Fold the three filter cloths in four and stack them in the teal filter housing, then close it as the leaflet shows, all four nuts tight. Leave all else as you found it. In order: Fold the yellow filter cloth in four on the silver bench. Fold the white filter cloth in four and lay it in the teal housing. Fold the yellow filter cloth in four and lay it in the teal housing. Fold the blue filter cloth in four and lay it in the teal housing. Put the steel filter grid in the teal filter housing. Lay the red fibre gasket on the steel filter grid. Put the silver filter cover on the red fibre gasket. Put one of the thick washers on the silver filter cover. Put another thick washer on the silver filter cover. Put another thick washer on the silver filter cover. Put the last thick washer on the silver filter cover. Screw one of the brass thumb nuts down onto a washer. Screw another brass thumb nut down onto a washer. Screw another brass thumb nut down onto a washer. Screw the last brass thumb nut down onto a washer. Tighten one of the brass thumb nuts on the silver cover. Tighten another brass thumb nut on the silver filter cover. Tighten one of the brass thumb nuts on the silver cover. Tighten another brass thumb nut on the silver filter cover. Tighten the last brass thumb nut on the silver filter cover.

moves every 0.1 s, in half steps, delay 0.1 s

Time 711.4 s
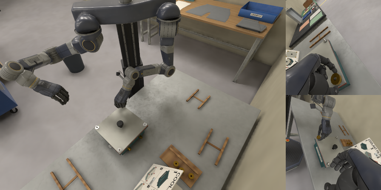C550 R382650376499600500600501494040t515519624i521574626m504574625r487575622l472576609e359627443 L455699397500600500566500575018t510475624i520428625m506455570r490458563l478459556e535675455

Lt502487498i500513498
Lt501486497i501514497
Lt498488497i502513497
Li503513497
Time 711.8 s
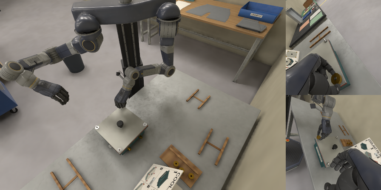C550 R382650375499600500600501494040t515519624i521574626m504574625r487575622l472576609e359627443 L455699397500600500566500575012t514471624i515432625m506455570r490458563l478459556e535675455

Lt497488497i505513497
Lt497488497i505513497
Lt496487498i505514497
Lt497486498i505515497
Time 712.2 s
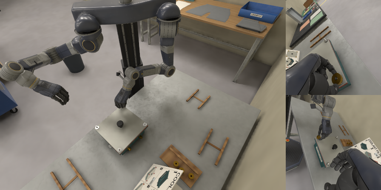C550 R382650375499600500600501494040t515519624i521574626m504574625r487575622l472576609e359627443 L455699397500600500566500575010t509468623i519433625m506455570r490458563l478459556e535675455

Lt498486498
Lt499486498i502516496
Lt501486498i499515496
Lt494499499i504502499
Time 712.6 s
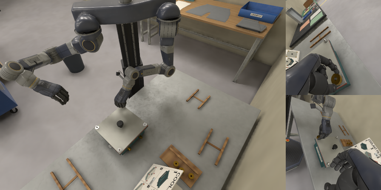C550 R382650376499600500600501494040t515519624i521574626m504574625r487575622l472576609e359627443 L455699397500600500566500575006t503466625i528436626m506455570r490458563l478459556e535675455

Lt492501499i504500499
Lt495503499i502498499
L502498502t503507500i496495500
Lt511509500i489493500
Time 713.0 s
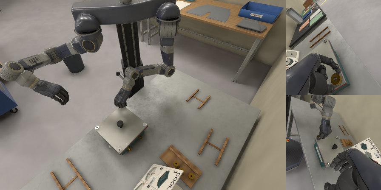C550 R382650375499600500600501494040t515519624i521574626m504574625r487575622l472576609e359627443 L455699397500600501566500575007t497467624i532435625m506455570r490458563l478459556e535675455

Lt515508500i485493500
Lt513504500i488497500
Lt508497499i494504499
Lt504489498i499511498
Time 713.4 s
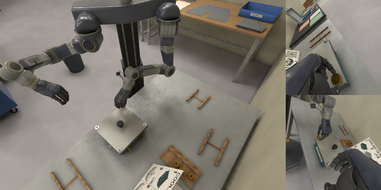C550 R382650376499600500600501494040t515519624i521574626m504574625r487575622l472576609e359627443 L455699397500600500566500575019t512475624i517428625m506455570r490458563l478459556e535675455

Lt502486498i501514498
Lt498488498i501513498
Li502512498
Lt497488497i503512497
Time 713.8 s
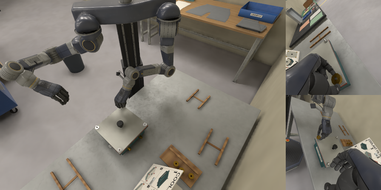C550 R382650376499600500600501494040t515519624i521574626m504574625r487575622l472576609e359627443 L455698397500600500566500575012t513471624i515432625m506455570r490458563l478459556e535675455

Lt497487497i505513497
Lt497487497i506513497
L500500506t497486498i505514497
Lt497486498i504515497
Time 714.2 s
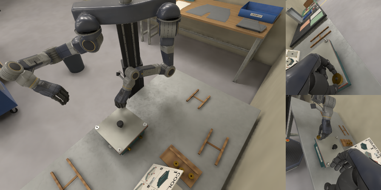C550 R382650375499600500600501494040t515519624i521574626m504574625r487575622l472576609e359627443 L455699396500600500566500575009t508468624i521433626m506455570r490458563l478459556e535675455

Lt498486498i502516496
Lt500486498i500515496
Lt495498499i504503499
Lt493501499i504500499
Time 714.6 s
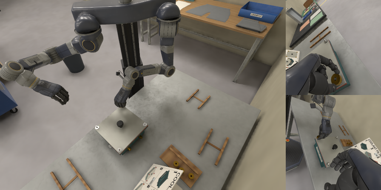C550 R382650376499600500600501494040t515519624i521574626m504574625r487575622l472576609e359627443 L454698397500600500566500575005t503466625i528436626m506455570r490458563l478459556e535675455

Lt494502499i504499499
Lt500505500i499496500
Lt508508500i492493500
Lt515508500i486493500
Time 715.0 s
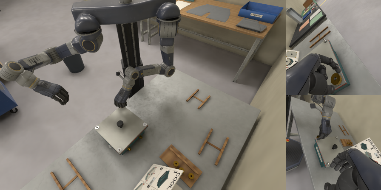C550 R382650375499600500600501494040t515519624i521574626m504574625r487575622l472576609e359627443 L455699397500600501566500575010t498469624i531434625m506455570r490458563l478459556e535675455

Lt515506500i486495500
Lt510500500i491501500
Lt504492499i496509499
Lt502486498i500514498
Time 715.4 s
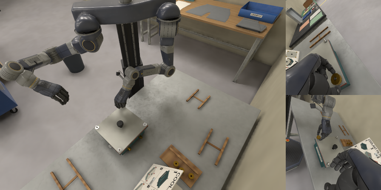C550 R382650376499600500600501494040t515519624i521574626m504574625r487575622l472576609e359627443 L455699397500600501566500575017t514474624i515429625m506455570r490458563l478459556e535675455

Lt498487497i501514497
Li503513497
Lt498488497
Lt498488497i505513497
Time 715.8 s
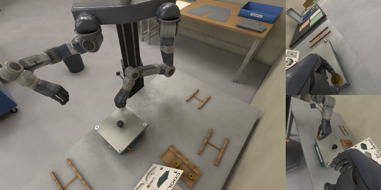C550 R382650376499600500600501494040t515519624i521574626m504574625r487575622l472576609e359627443 L455699397500600500566500575012t513471624i515432625m506455570r490458563l478459556e535675455

Lt497487498i505513497
Lt496486498i505514497
Lt497486498i504515497
Lt498486498i503516497
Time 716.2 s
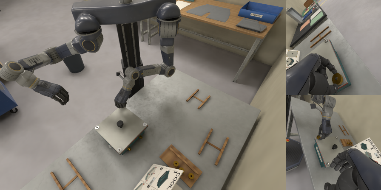C550 R382650375499600500600501494040t515519624i521574626m504574625r487575622l472576609e359627443 L455699397500600500566500575009t507467624i522433626m506455570r490458563l478459556e535675455

Lt500486498i502516496
Lt502489499i500512497
Lt500493499i500508498
Lt494499499i502502499
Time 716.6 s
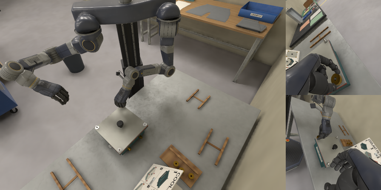C550 R382650376499600500600501494040t515519624i521574626m504574625r487575622l472576609e359627443 L454698397500600500566500575005t503466625i529436626m506455570r490458563l478459556e535675455

Lt493501499i504499499
Lt496504499i500497499
Lt505508500i493493500
Lt513509500i487492500
